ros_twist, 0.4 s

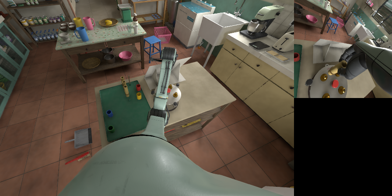R 722 -251 1085, -1 0 -100, 88 -47 -1, 21, tips 19 35 148, 31 75 150, 8 75 150, -13 51 67. Base. Head -9 54. Camera 103 -12 1653, 58 -10 -81, -16 -99 0

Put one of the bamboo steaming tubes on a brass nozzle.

twist: {linear: {x: -0.001, y: -0.164, z: -0.015}, angular: {x: -0.01, y: 0.01, z: 0.07}}
gripper: {position: 0.006}
thumb: {thumb_x: 0.000, thumb_y: 0.000, thumb_z: 0.000}
index: {index_x: 0.000, index_y: 0.000, index_z: 0.000}
middle: {middle_x: 0.000, middle_y: 0.000, middle_z: 0.000}
ring: {ring_x: 0.000, ring_y: 0.000, ring_z: 0.000}
cmd_vel: {linear: {x: 0.000, y: 0.000}, angular: {z: 0.000}}
head: {pan: 0.00, tilt: 0.00}
